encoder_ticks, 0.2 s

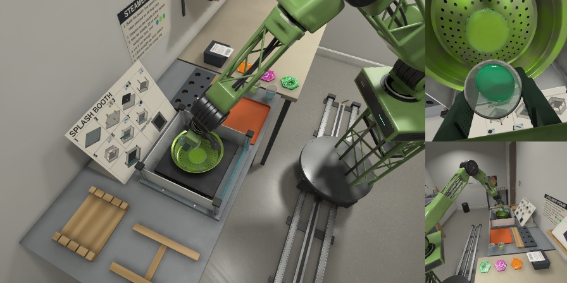R joints -17 49 94 -34 27 75, 965 213 162, 31 -17 -94, 48 88 0, 53. Torso joints 728. Base. Camera 916 703 938, -4 -53 -84, -100 5 2
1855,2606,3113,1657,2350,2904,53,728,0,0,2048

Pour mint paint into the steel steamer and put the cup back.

1841,2602,3146,1437,2329,3123,44,728,0,0,2048
